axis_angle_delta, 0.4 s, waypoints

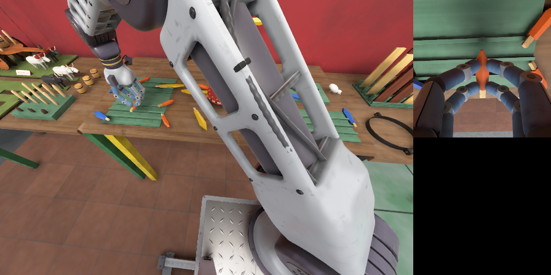R 719 537 917, 1 0 -100, -1 -100 0, 7, tips 19 -9 145, 18 13 145, -18 12 145, -18 -11 146. Base. Camera 306 197 1299, 56 6 -83, 10 -100 0

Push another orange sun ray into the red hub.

position: 5.6 -9.2 0.9; rotation: 0.03 0.00 -1.00 5.0; gripper: 0.0; thumb: 0.0 1.0 -0.4; index: 0.0 -1.6 -0.6; middle: 0.0 -1.6 -0.6; ring: 0.0 1.6 -0.7
base: 0.0 0.0 0.0
